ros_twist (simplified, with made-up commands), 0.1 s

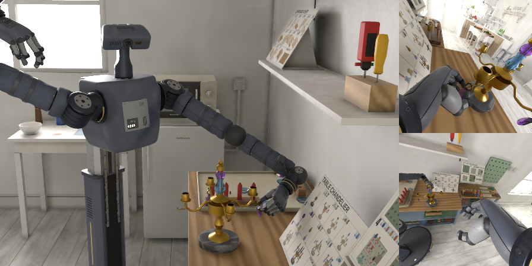R 221 -461 686, -9 33 -94, 97 26 0, 38, tips 15 21 124, 24 73 125, 7 73 125, -10 40 66, -22 39 59. L 565 189 128, -62 -59 -52, -69 72 1, 1, tips 18 -34 107, 19 -56 107, 7 -44 68, -10 -41 60, -22 -40 54. Base. Camera 1437 -1085 829, -65 71 -26, 74 68 1

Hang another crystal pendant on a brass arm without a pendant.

right_twist: {linear: {x: 0.000, y: 0.000, z: 0.000}, angular: {x: 0.00, y: 0.00, z: 0.00}}
right_gripper: {position: 0.038}
right_thumb: {thumb_x: 0.000, thumb_y: 0.000, thumb_z: 0.000}
right_index: {index_x: 0.000, index_y: 0.000, index_z: 0.000}
right_middle: {middle_x: 0.000, middle_y: 0.000, middle_z: 0.000}
right_ring: {ring_x: 0.000, ring_y: 0.000, ring_z: 0.000}
right_little: {little_x: 0.000, little_y: 0.000, little_z: 0.000}
left_twist: {linear: {x: -0.019, y: -0.012, z: -0.005}, angular: {x: -0.19, y: 0.10, z: -0.06}}
left_gripper: {position: 0.000}
left_thumb: {thumb_x: 0.000, thumb_y: 0.000, thumb_z: 0.000}
left_index: {index_x: 0.000, index_y: 0.000, index_z: 0.000}
left_middle: {middle_x: 0.000, middle_y: 0.000, middle_z: 0.000}
left_ring: {ring_x: 0.000, ring_y: 0.000, ring_z: 0.000}
left_little: {little_x: 0.000, little_y: 0.000, little_z: 0.000}
cmd_vel: {linear: {x: 0.000, y: 0.000}, angular: {z: 0.00}}
